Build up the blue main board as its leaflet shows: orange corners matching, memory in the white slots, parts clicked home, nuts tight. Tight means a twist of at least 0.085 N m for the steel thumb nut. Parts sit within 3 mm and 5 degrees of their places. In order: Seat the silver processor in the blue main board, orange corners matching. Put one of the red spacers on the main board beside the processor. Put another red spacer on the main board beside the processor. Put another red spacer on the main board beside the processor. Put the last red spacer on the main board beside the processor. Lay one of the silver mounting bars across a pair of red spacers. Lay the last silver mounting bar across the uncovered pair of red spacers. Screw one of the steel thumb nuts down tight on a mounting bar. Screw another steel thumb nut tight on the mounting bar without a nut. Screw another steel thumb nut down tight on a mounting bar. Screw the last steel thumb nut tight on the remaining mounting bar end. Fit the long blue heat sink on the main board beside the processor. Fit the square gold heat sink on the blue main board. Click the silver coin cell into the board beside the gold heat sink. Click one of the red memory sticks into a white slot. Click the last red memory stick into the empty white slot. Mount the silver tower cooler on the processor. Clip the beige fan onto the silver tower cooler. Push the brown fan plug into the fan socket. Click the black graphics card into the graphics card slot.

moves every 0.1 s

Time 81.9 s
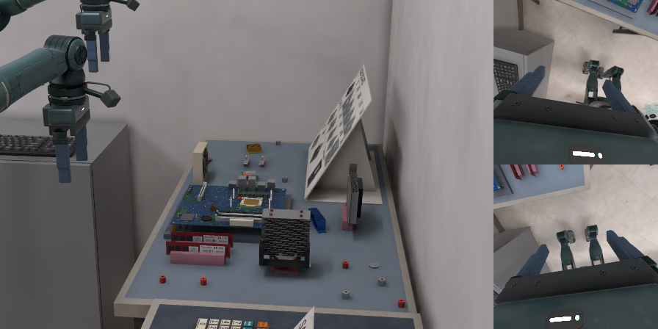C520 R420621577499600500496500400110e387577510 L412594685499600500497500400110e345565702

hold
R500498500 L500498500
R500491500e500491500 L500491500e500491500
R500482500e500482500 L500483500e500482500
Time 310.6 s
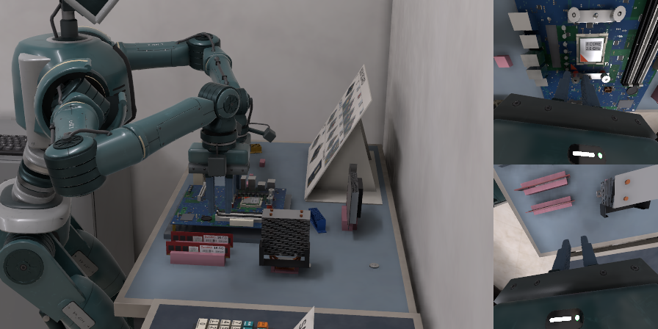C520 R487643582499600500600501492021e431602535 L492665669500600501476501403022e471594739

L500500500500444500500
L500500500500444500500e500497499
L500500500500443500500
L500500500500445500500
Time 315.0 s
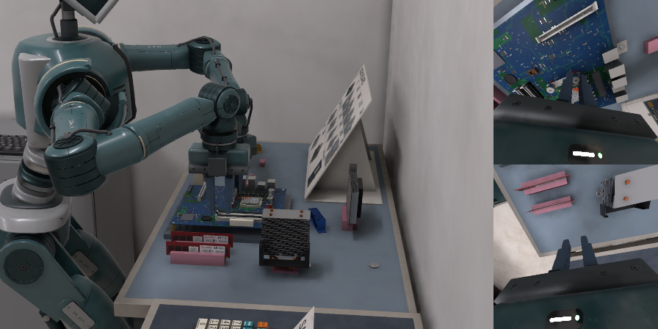C520 R487643582499600500600501492021e431602535 L492665669500600501577499564013e471597739

L500499500500534500500
hold
hold
hold
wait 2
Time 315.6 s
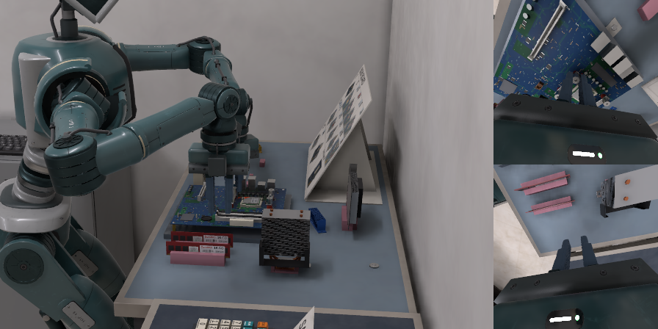C520 R486643582499600500600501492021e431602535 L492665669500600501592500539013e471597739

hold
L500498500
hold
hold
L500498500500500500510
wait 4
L500500501
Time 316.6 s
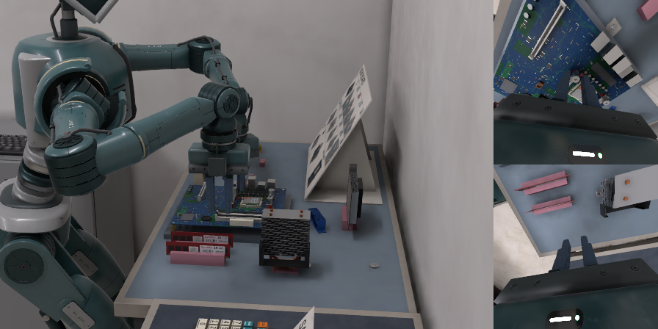C520 R486643582499600500600501492021e431602535 L492665669500600501592500539023e471597739

L500501501500488500500
L500501500500466500500e500497499
L500500500500450500500
L500500500500445500500
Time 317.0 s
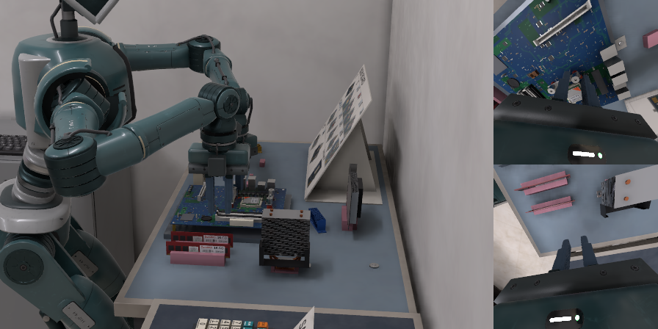C520 R486643582499600500600501492021e431603535 L492665669500600501568499574023e471596739

L500500500500444500500
L500500500500443500500e500499500
L500500500500444500500
L500500500500443500500e500496499
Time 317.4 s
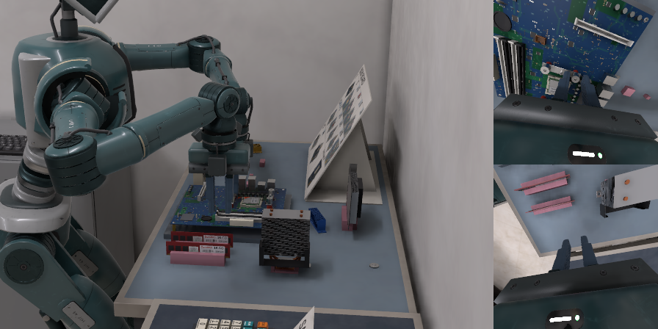C520 R487643582499600500600501492021e431602535 L492665669500600501491499600023e471597739

L500500500500444500500
L500500500500444500500
L499500500500444500500e500499500
L500500500500444500500
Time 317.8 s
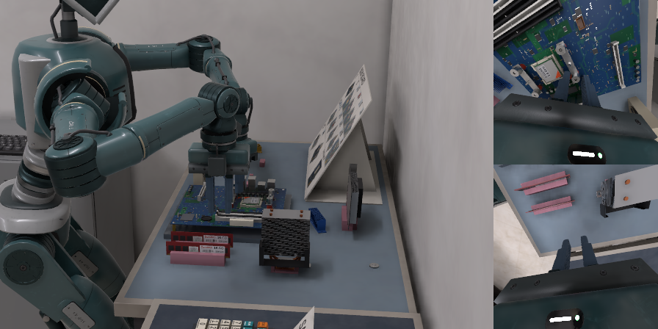C520 R487643582499600500600501492021e431603535 L492665669500600501420499560023e471596739

L500500500500444500500
L500501500500443500500e500497499
L500500500500444500500
L500500500500443500500
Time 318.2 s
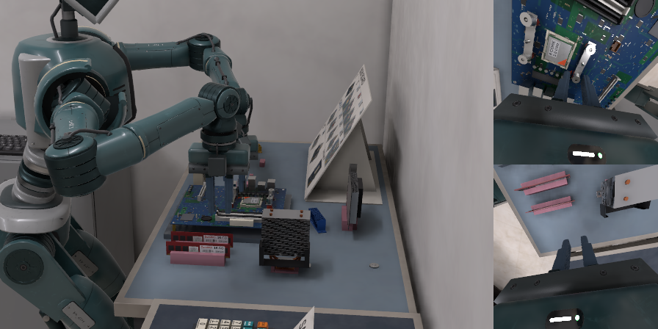C520 R486643582499600500600501492021e431602535 L492665669500600501402500483023e471595739

L500500500500443500500e500497499
L500500500500443500500
L500499499500443500500
L500500500499443500500
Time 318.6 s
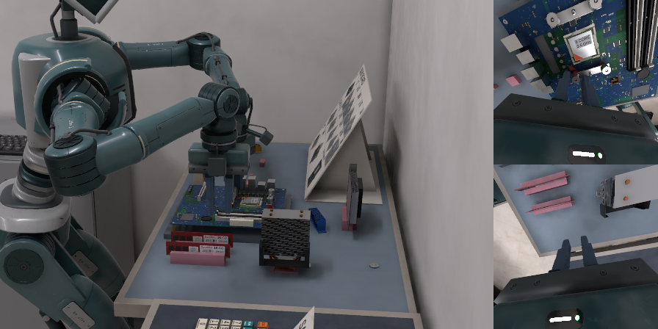C520 R486643582499600500600501492021e431602535 L492665669500600502448501415023e471595739

L500500500500444500500e500497499
L500500500500443500500
L500499500500444500500
L500500500500444500500e500497499
